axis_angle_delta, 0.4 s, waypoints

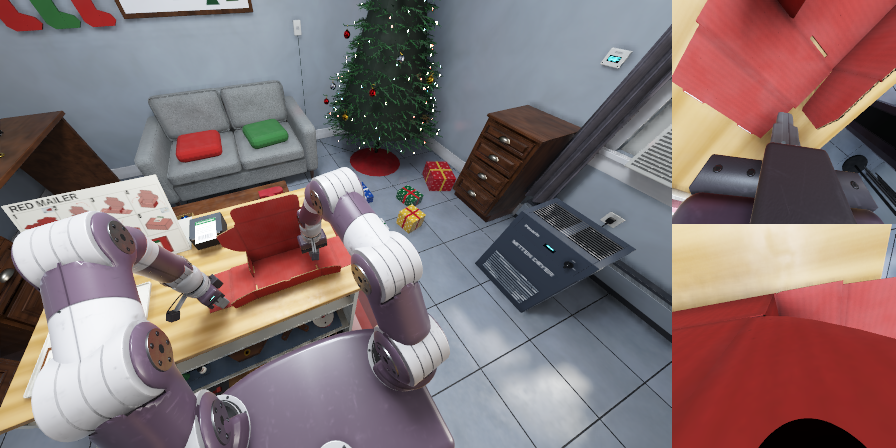R 482 -116 811, 1 0 -100, 3 -100 0, 6. L 401 215 831, -3 -15 -99, -83 -54 11, 0. Base. Head -21 49. Camera 12 -26 1546, 61 -23 -76, -36 -93 0

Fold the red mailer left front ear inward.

right position: -0.2 -0.1 -1.1; rotation: 0.30 0.91 0.27 0.2; gripper: 0.6
left position: -5.9 -2.8 -0.8; rotation: -0.17 0.14 0.97 14.1
base: 0.0 0.0 0.0
